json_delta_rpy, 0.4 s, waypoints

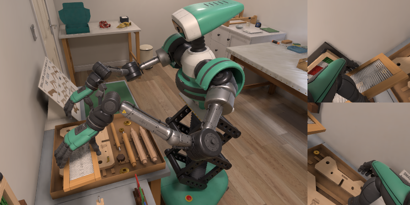R 623 28 188, 8 0 -100, 99 8 8, 78, tips 15 1 124, 21 93 126, 4 93 125, -12 94 122, -28 93 108. L 634 326 234, 7 0 -100, -100 -3 -7, 96, tips 15 11 123, 21 -102 125, 4 -101 126, -13 -102 121, -28 -98 105. Base. Camera 563 865 750, -27 -80 -54, -95 32 0

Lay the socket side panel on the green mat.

{"right": {"position": {"x": 55.4, "y": 19.3, "z": -98.5}, "rotation": {"roll": -0.4, "pitch": 4.4, "yaw": -2.7}, "thumb": {"thumb_x": 0.1, "thumb_y": -0.2, "thumb_z": 0.0}, "index": {"index_x": 0.0, "index_y": 0.1, "index_z": -0.5}, "middle": {"middle_x": 0.0, "middle_y": 0.2, "middle_z": 0.0}, "ring": {"ring_x": -0.1, "ring_y": 0.0, "ring_z": 0.0}, "little": {"little_x": -0.3, "little_y": 1.8, "little_z": -0.2}}, "left": {"position": {"x": -1.4, "y": 8.5, "z": 4.4}, "rotation": {"roll": 0.6, "pitch": 0.4, "yaw": 0.0}, "grip": 0.86, "thumb": {"thumb_x": -2.4, "thumb_y": -22.8, "thumb_z": 3.4}, "index": {"index_x": -0.3, "index_y": 8.2, "index_z": 2.0}, "middle": {"middle_x": 0.5, "middle_y": 10.0, "middle_z": 0.5}, "ring": {"ring_x": 0.8, "ring_y": 6.7, "ring_z": 1.0}, "little": {"little_x": 0.0, "little_y": -0.6, "little_z": 0.0}}, "base": {"forward": 0.1, "left": 0.0, "turn_left": 0.0}}
